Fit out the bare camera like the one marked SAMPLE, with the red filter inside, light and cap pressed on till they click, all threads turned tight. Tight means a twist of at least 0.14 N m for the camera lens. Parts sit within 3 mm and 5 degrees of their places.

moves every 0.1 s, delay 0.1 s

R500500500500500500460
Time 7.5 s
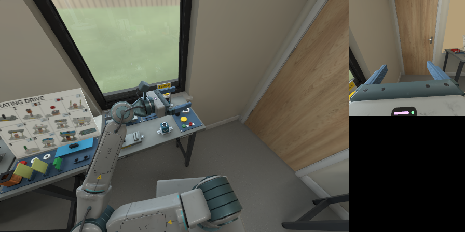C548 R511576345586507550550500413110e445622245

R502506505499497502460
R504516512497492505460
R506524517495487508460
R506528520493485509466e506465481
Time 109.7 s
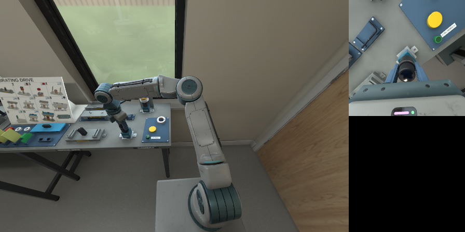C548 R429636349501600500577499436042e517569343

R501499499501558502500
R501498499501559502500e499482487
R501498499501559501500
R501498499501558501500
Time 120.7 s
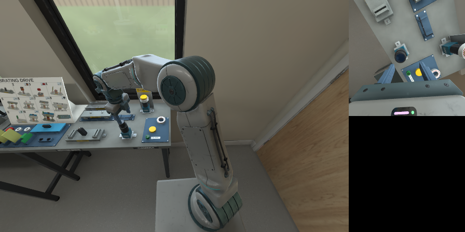C548 R437619353495600509534494594068e510535301

R531513516510515508500e506487469
R531515516509515509500e501490469
R532517516509515510500e500493474
R533517517509514510500e500495480
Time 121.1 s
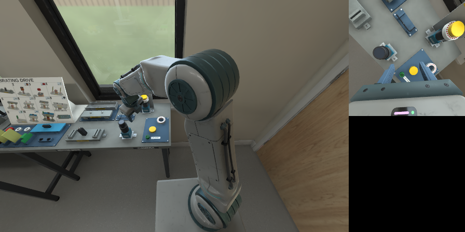C548 R449625359488596524555487583068e514529290

R533517517508514510500e501496487
R533517517508514511500e503498493
R532518516508514511500e503499497
R532518516507514512500e505500503
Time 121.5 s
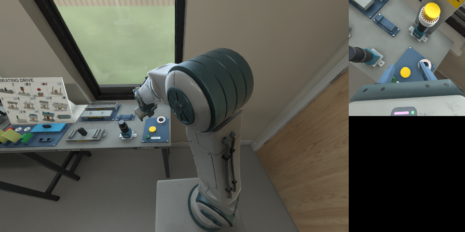C548 R463632366480590538572488568068e515528284

R528517514506512511500
R523514512505509508500
R517512509504506506500
R514512507503505505500
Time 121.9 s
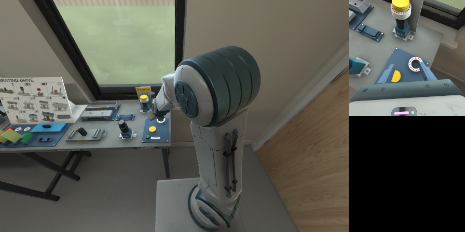C548 R474638372474583549584494554068e518528287

R515513507503505505500
R513517506503505505500e520505526
R510521505502504504500e519507530
R506515503501502503500
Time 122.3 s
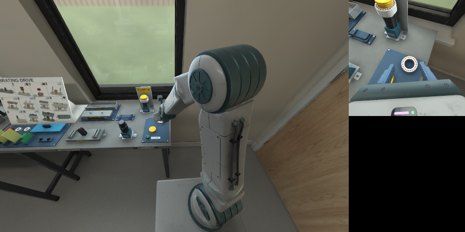C548 R479644375472579555588498548068e525529295

hold
R500500500
R500500500
R500501501
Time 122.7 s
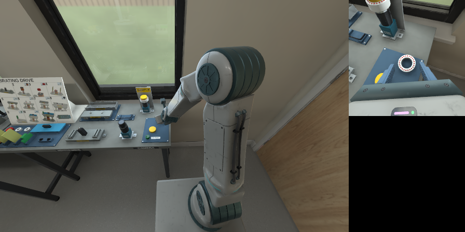C548 R481648376471577556589500546068e528530301

R498506504
R495512508e498508517
R494515511e497510520
R495513510e497510518
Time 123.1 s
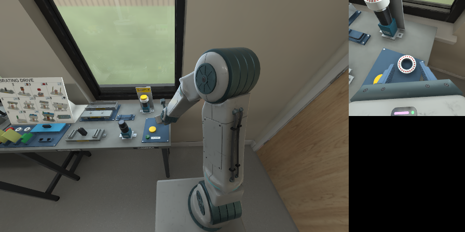C548 R480651377471578556589500546068e528532304

R496510507e497507513
R498507505e498505509
R499503502e499503505
Re500501502
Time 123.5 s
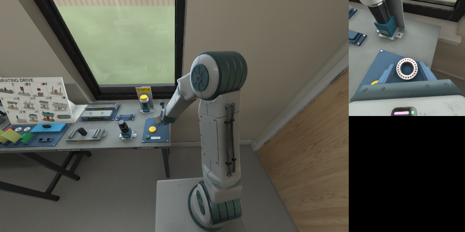C548 R478655380471578556589500546068e526535310

hold
R500500500500500500460
R500500500500500500460
R500500500500500500460
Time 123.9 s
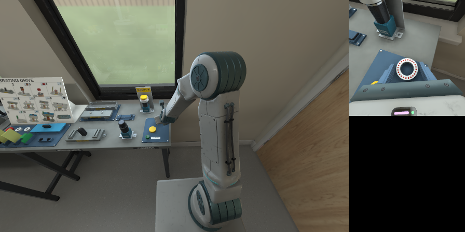C548 R478655381471577556589500546057e526535311

R500500500500500500490
R500500500500500500490
R500500500500500500490
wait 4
R499484499
R497468498
R491461494500499500500
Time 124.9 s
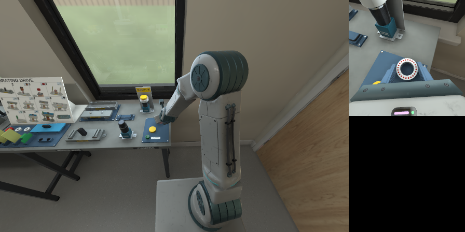C548 R478651380471577556589500546057e526534308

R485466490500497500500
R480469489500497500500
R478474487500496500500
R475480485500496500500
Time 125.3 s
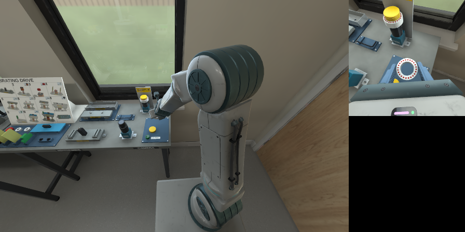C548 R471638377469578555587500549057e523529294

R475485486500496500500
R473484485500496500500
R472483483500495500500
R469482482500494500500
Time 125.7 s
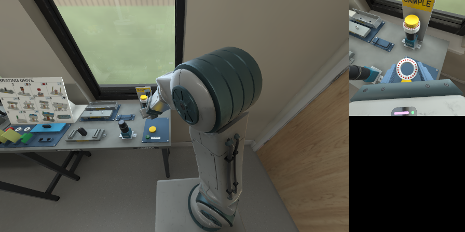C548 R461631370466578553584500554057e516527283

R466481480500494500500
R460479477500493500500e485501474
R455476473500493500500e482503471
R452476472500492500500e479505469
